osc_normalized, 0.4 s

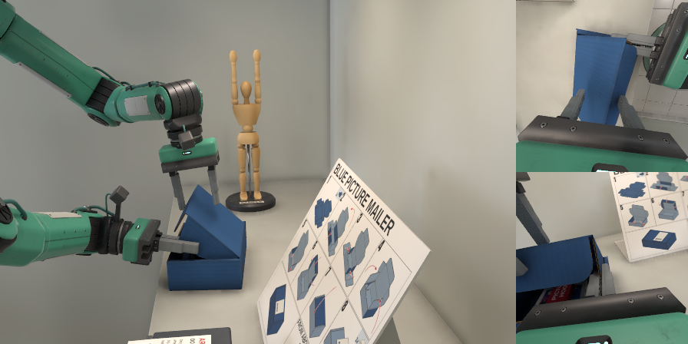R 558 34 856, 99 -3 -16, -3 -100 -1, 2. L 566 128 917, 13 0 -99, -99 3 -13, 60. Base. Camera 686 -1003 1266, 0 97 -25, 100 -1 -3

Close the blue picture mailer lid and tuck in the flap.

[0.000, 0.000, 0.000, 0.000, 0.000, 0.000, 1.00, -0.003, 0.002, -0.004, -0.003, 0.004, -0.003, 0.44, 0.000, 0.000, 0.000]
